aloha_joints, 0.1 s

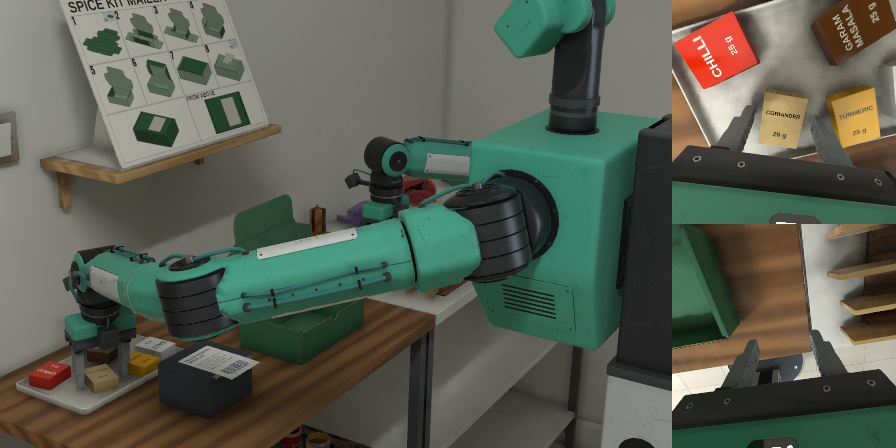R joints 63 49 -65 117 75 -101 63, 505 -225 942, 0 -1 -100, 0 -100 1, 60. L joints 75 40 -87 66 82 -71 2, 744 338 843, 13 -7 -99, -41 -91 1, 67. Torso joints 647. Base. Camera -468 1474 1652, 51 -80 -31, -84 -54 1
[1.305, 0.701, -1.514, 1.148, 1.432, -1.234, 0.029, 0.61, 1.092, 0.854, -1.139, 2.049, 1.317, -1.767, 1.103, 0.54, 0.647, 0.000, 0.000, 0.000]

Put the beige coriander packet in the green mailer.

[1.304, 0.701, -1.514, 1.147, 1.432, -1.234, 0.028, 0.28, 1.092, 0.854, -1.140, 2.049, 1.317, -1.767, 1.103, 0.54, 0.647, 0.000, 0.000, 0.000]
